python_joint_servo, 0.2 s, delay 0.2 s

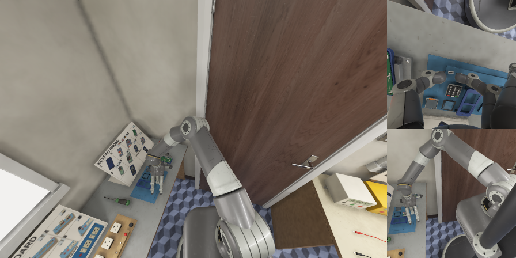R joints -16 72 35 90 -69 44 -105, 475 382 27, -3 1 -100, -99 10 3, 17, tips 0 -23 158, 30 124 157, 0 17 160, -30 124 157. Torso joints 908. Base. Camera 21 153 999, 70 -3 -71, -5 -100 0
arm.servo_j([-0.284, 1.262, 0.605, 1.574, -1.209, 0.777, -1.840])
arm.gripper.move(0.017)
arm.move_thumb(0.000, -0.023, 0.158)
arm.move_index(0.030, 0.124, 0.157)
arm.move_middle(0.000, 0.017, 0.160)
arm.move_ring(-0.030, 0.124, 0.157)
torso.move(0.908)
base.move(0.000, 0.000, 0.000)

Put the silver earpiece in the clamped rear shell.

arm.servo_j([-0.285, 1.263, 0.605, 1.573, -1.209, 0.777, -1.841])
arm.gripper.move(0.010)
arm.move_thumb(0.000, -0.018, 0.156)
arm.move_index(0.030, 0.121, 0.160)
arm.move_middle(0.000, 0.012, 0.158)
arm.move_ring(-0.030, 0.121, 0.160)
